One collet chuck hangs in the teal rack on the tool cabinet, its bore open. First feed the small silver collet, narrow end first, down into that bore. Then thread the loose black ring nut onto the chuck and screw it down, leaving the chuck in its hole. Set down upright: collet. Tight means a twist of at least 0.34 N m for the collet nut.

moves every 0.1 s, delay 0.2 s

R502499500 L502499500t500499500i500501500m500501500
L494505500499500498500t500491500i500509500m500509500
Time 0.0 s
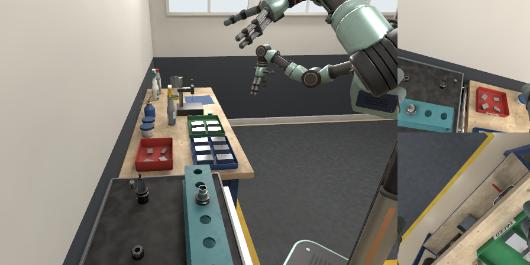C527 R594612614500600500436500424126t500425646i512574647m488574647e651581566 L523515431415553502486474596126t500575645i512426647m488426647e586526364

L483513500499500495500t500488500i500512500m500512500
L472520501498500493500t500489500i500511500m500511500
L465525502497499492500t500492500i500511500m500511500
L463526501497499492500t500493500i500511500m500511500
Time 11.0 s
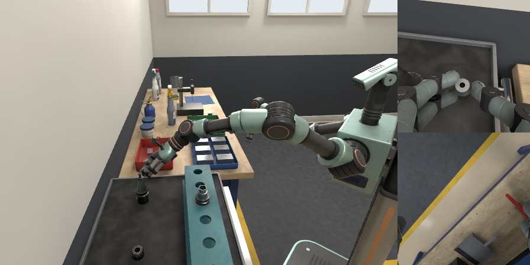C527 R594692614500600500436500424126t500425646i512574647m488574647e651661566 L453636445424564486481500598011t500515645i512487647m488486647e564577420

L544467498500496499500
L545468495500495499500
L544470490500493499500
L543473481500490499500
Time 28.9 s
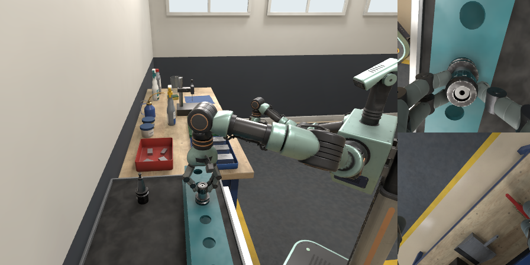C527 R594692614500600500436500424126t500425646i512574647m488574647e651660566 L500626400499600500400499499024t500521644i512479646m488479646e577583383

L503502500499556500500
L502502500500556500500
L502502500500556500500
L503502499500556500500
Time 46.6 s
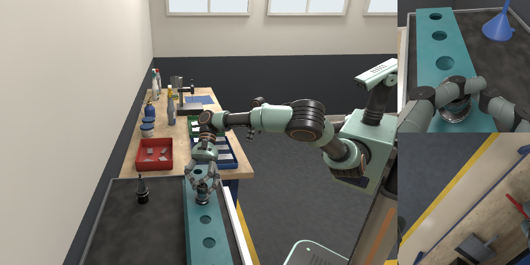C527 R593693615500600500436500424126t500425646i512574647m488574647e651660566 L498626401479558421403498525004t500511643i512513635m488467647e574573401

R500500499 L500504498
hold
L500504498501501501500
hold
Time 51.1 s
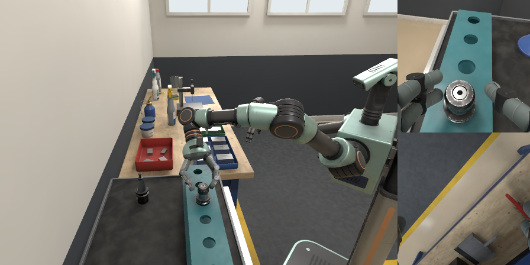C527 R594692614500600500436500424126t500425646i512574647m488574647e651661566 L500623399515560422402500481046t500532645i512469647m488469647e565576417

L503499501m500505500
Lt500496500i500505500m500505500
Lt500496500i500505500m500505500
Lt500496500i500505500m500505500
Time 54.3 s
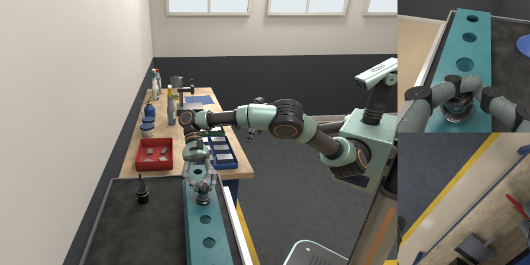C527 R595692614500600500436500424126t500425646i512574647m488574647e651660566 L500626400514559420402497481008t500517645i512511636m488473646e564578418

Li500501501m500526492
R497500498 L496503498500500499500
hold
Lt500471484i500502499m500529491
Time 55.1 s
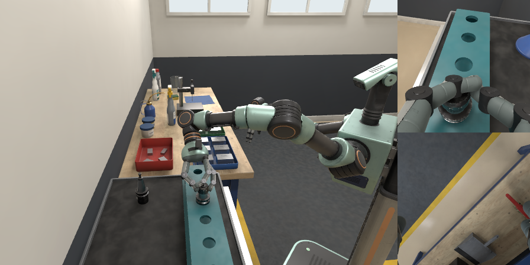C527 R594692614500600500436500424126t500425646i512574647m488574647e651660566 L499626400515558420402498480006t500513644i512510637m488469647e564578419

L500501499
L501500499t500476486i500502498
L500502498
L500506498
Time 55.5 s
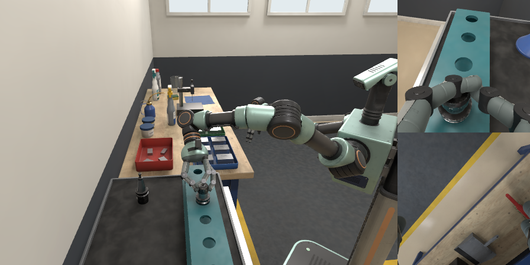C527 R594692614500600500436500424126t500425646i512574647m488574647e651661566 L499626400515559420402498480006t500513644i512510637m488469647e564578419

L500510498
L500514497
L501516497t500474485i500503500m500531491
R499500499 L502517497
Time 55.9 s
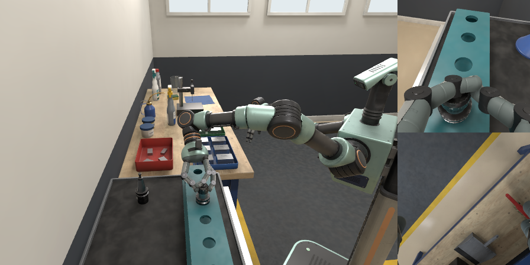C527 R594692614500600500436500424126t500425646i512574647m488574647e651660566 L499626400514558420402497480006t500513644i512510636m488469646e564578419

L502517497
L502517497
hold
hold
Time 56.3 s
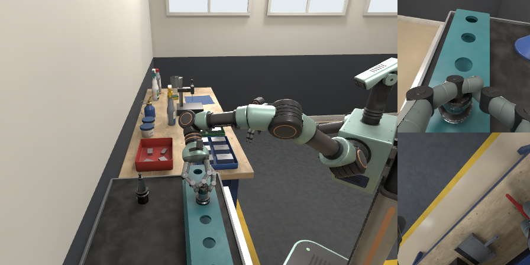C527 R594692614500600500436500424126t500425646i512574647m488574647e651660566 L499626400513558420402496481006t500514644i512512636m488470646e564578418

L502519497
L503521497502501499500
L503522497502505499500
R498499498 L503523498501510498500
L504523497501514497500
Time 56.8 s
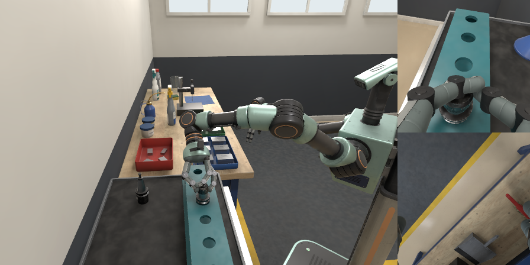C527 R594692615500600500436500424126t500425646i512574647m488574647e651660566 L500626400510558419401495484006t500515644i512514635m488471646e565577417

L504523498502517497500
L504523498502519497500
L503522499501519497500
L503522500501520496500t500470484i500496504
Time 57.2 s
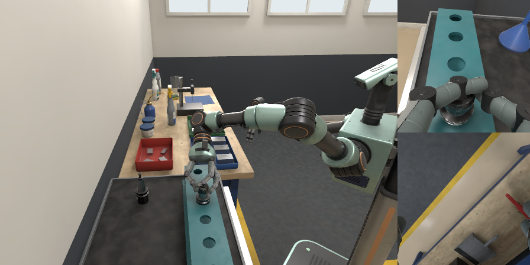C527 R594692614500600500436500424126t500425646i512574647m488574647e651660566 L500627399488557419401494510004t500516645i512516633m488473646e570573407

L503522501501519496500
L503522502501518496500
L504522502501515496500
L503521503501510495500
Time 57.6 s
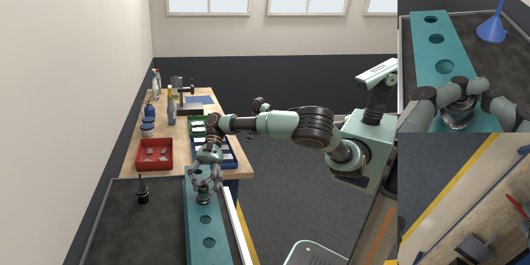C527 R594692614500600500436500424126t500425646i512574647m488574647e651660566 L500627399470556423406493532004t500516645i512517633m488474646e575575394

L503521503
hold
L503521503501502496500
hold
hold
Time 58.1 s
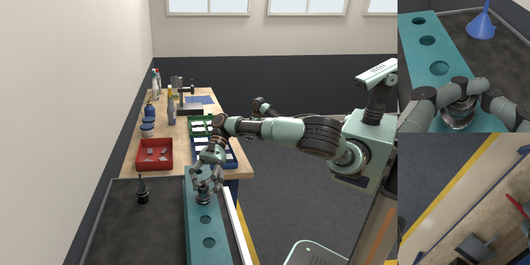C527 R594692614500600500436500424126t500425646i512574647m488574647e651660566 L500627399465556425408494539003t500516645i512517633m488474646e576578389

L503522503501504496500
L503523503501507496500
L503523503501511495500
L503523503501514495500
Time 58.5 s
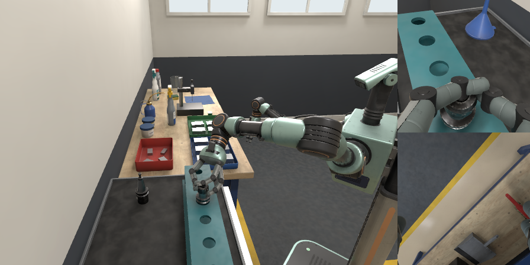C527 R594692614500600500436500424126t500425646i512574647m488574647e651660566 L500627399463556426409494541003t500516645i512517633m488474646e577580387

L503523503501515495500
L503523504500513496500
L503523504500508496500
hold
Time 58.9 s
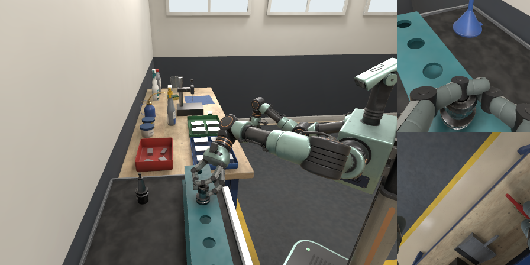C527 R594692614500600500436500424126t500425646i512574647m488574647e651660566 L500627400449555434418494557003t500516645i512517632m488474646e577594375

R499500500
hold
L502522504
L502516503
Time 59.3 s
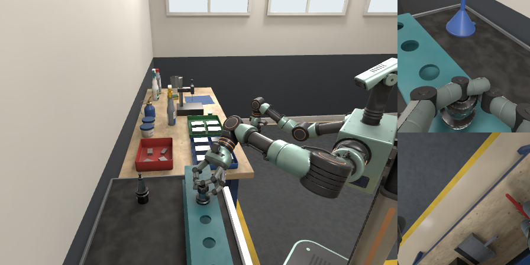C527 R594692614500600500436500424126t500425646i512574647m488574647e651660566 L500627400448555435419494559003t500516645i512517632m488474646e577597374

L502509501t500477489i500496504m500519495
L502503500t500492497i500499501m500507499
L502499498t500501500i500499500m500499500
L502496498500500499500t500502500i500498500m500499500
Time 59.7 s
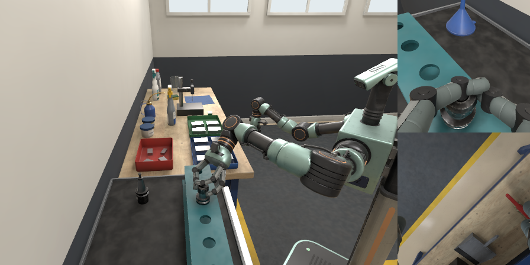C527 R594693614500600500436500424126t500425646i512574647m488574647e651660566 L499627400450557435420496559004t500516645i512516633m488473646e578595374

L502495499500499500500t500503500i500497500m500498499
L503493500500498500500t500504500i500496501m500497500
R503500500 L504493502500498500500t500513501i500472510m500488500
L504493502500498500500t500513501i500464513m500489501
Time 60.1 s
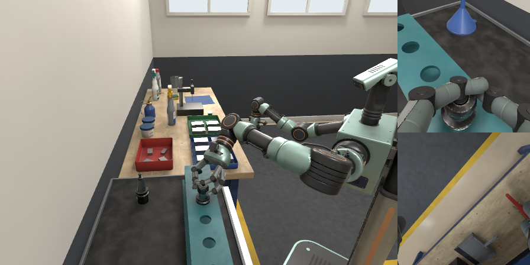C527 R593692614500600500436500424126t500425646i512574647m488574647e651660566 L499626399451558435419497559007t500518645i512515632m488472646e579591376

L503495502500498500500i500469510m500494500
L502497501i500476505m500501500
Li500485503m500505500
Lm500506500
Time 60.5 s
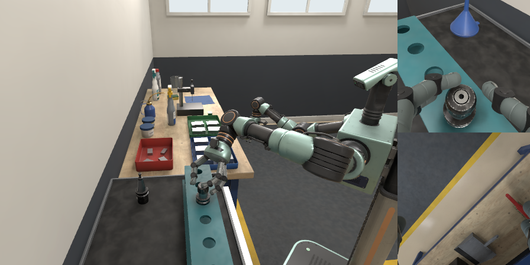C527 R594692614500600500436500424126t500425646i512574647m488574647e651661566 L500623400453558433417497556041t500531646i512482644m488462647e580586378

Li500495501m500505500
R501500500 L502499500500499500500
L502500500500493500500
L502500500500486499500
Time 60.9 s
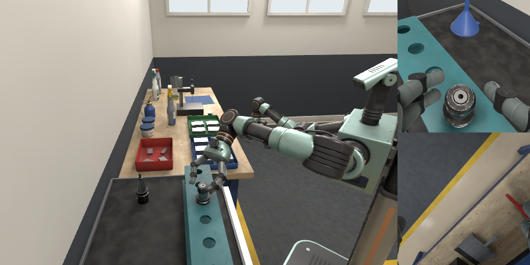C527 R594692614500600500436500424126t500425646i512574647m488574647e651660566 L500623400454558433417497556045t500532646i512470647m488468647e580585379

L501500501501480498500
L500500502501476498500
L500500501501474499500
L500499500501474499500
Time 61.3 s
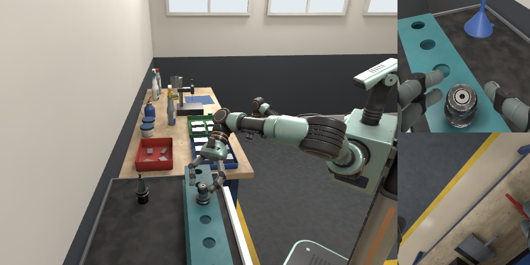C527 R594692614500600500436500424126t500425646i512574647m488574647e651660566 L500623400471559425406499535045t500532646i512470647m488468647e576573396

R501499499 L500499500501474500500
L500499499500475500500
L500499499500479500500
L500499499500485500500t500495500i500504500m500504500
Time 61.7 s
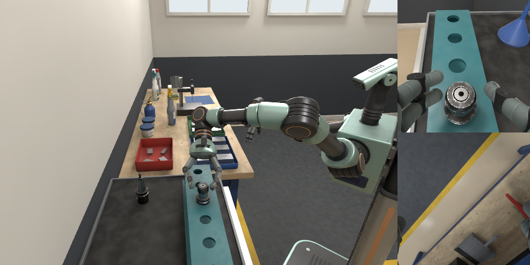C527 R594692614500600500436500424126t500425646i512574647m488574647e651661566 L500624400508560420400500490045t500532646i512470647m488468647e568574414

L502499499500492500500i500505500m500505500
Lt500495500i500505500m500505500
Lt500495500i500505500m500505500
L502498500t500495500i500505500m500505500
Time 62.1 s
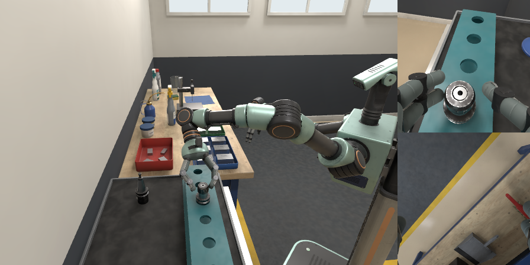C527 R594692614500600500436500424126t500425646i512574647m488574647e651661566 L500624400520560423403500476037t500527646i512474647m488472647e564578419

Lt500495500i500505500m500501500
Lt500495500i500505500m500499500
Lt500495500i500505500
Lt500495500i500505500
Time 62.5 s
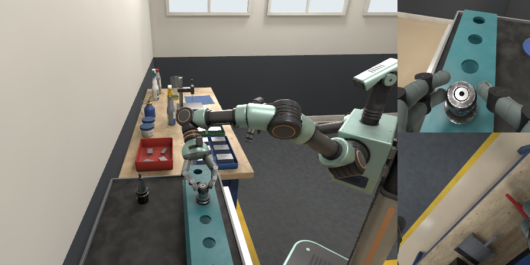C527 R594692614500600500436500424126t500425646i512574647m488574647e651661566 L500624400519560423403500476028t500521646i512479647m488473647e564578419

Lt500499500i500505500
Li500505500
Li500505500
Li500505500
